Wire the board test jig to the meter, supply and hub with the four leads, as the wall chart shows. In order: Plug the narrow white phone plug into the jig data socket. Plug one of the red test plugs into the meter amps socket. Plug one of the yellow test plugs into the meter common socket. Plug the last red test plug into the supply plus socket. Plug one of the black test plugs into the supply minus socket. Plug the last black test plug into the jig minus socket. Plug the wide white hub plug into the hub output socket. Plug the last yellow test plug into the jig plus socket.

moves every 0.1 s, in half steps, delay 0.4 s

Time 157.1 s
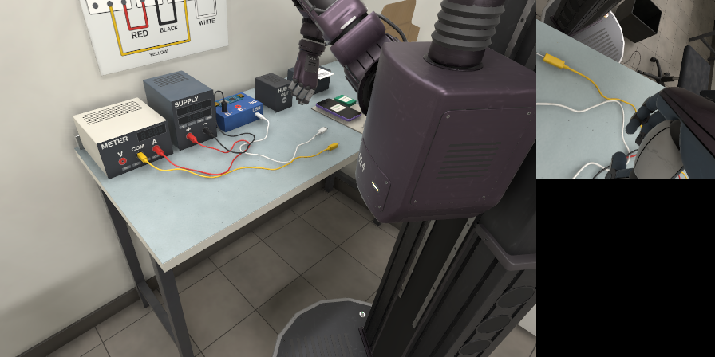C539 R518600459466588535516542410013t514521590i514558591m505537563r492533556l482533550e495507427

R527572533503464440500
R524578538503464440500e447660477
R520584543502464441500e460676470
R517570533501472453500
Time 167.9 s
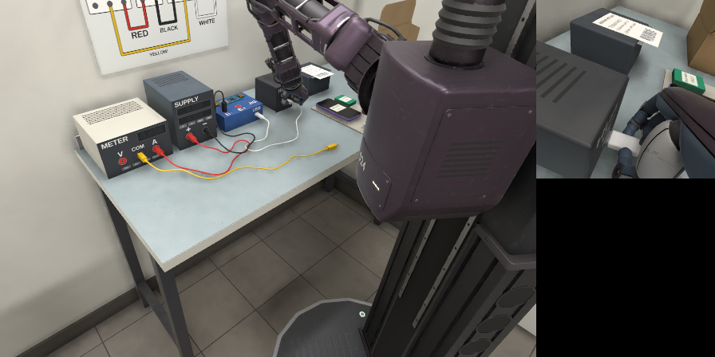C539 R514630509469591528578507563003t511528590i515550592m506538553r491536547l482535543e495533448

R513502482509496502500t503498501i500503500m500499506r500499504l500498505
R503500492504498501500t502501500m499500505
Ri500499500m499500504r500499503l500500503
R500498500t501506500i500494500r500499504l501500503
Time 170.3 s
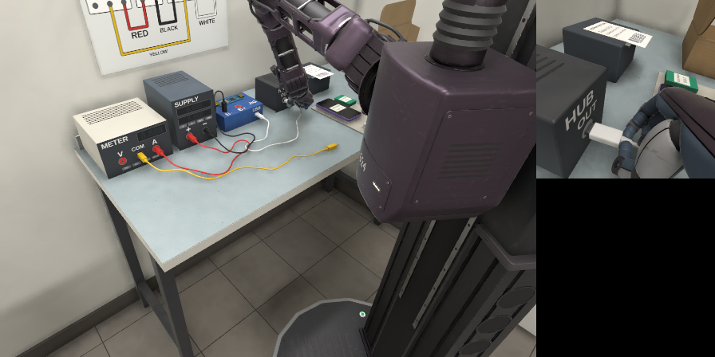C539 R517630505469588537576500565000t513533588i515547591m505536556r492533550l482533546e496534449

R474498515499498502500m500500503r500501502l500500502
R471500515t502499502m500500503r500500503
Rt502500501i501496499r500500502
Rt502502500i501494498m500500499r500500499l500500499
Rt502503499i501493497m500500497
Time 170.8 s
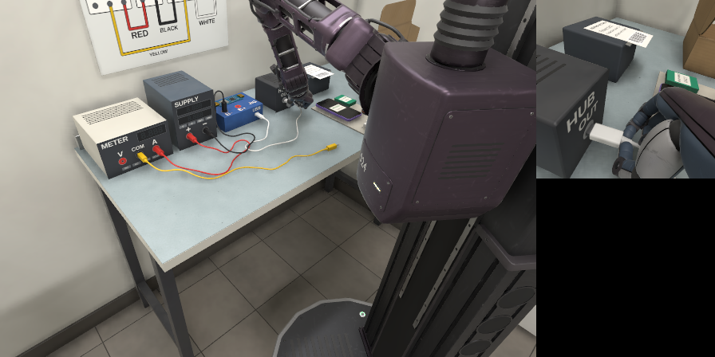C539 R517630506468588536576501565000t513533588i515547592m506537555r492534549l482534545e496534449

Rr500500498l500501498
Rt502502500i501494498m500500498r500500498
R486498509m500501498l500501498
R492498504502496501500i501495498r499501498
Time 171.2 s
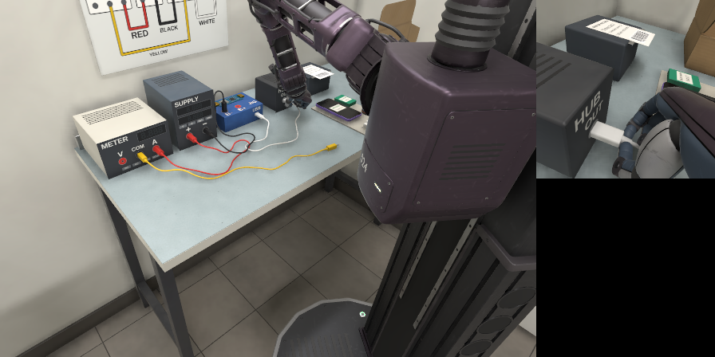C539 R516631506468588535576502565000t513533589i515548591m506537558r492534552l482534546e495535449

R497500498i501495498
R502500494t502501500i501496498m500500501r500501500
R503498492t501499500i500499499m500499503r500500501l501499502
R503498492t500494501i499505500m500499506r500499505l500499503
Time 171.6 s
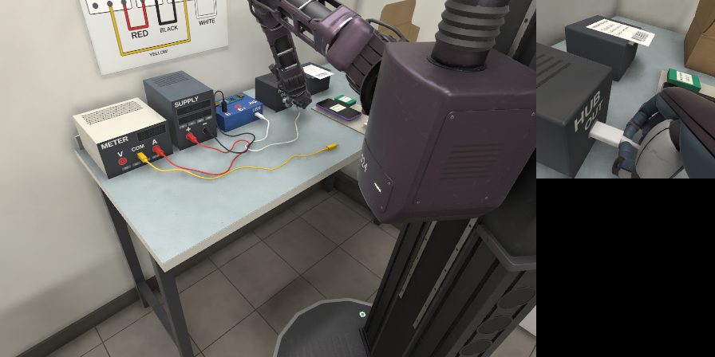C539 R516631506468588535576502565000t513533589i515547591m506538554r492534549l482535544e495535449

Rt500491502i499508500m500499506r500499504l500499504
Rt500492501i499508500m500500505
Rm500500504r500500502
Rl500500501
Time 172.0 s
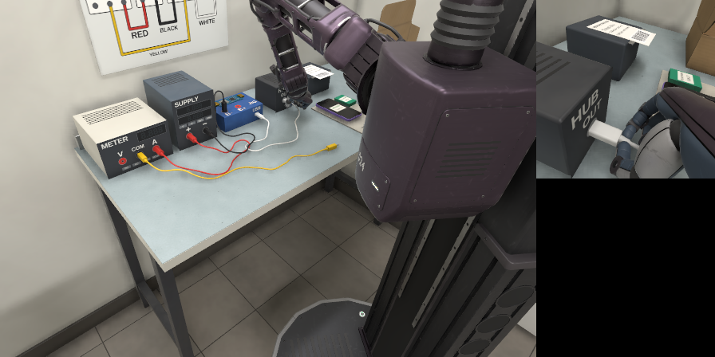C539 R516631505467587535575502566000t515532589i515548591m506537555r492535549l482534544e497534450

Rr500500502l500500501
R507482490500502500500r500500502l500500501
R517454478500504500500
R523432460500518500500i500499500l501500501
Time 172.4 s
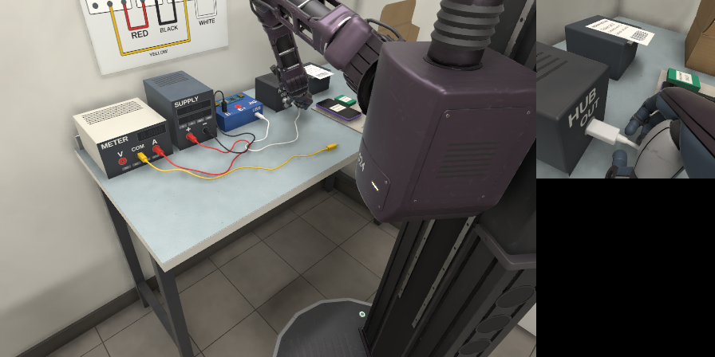C539 R516631505467588535575502566010t515523590i514556591m506537562r492534553l481534547e497533450

R524428443501538498500e461448433
R519436432501554498500e431470405
R517444428501562498500l500499501e411496382
R514452428500566500500
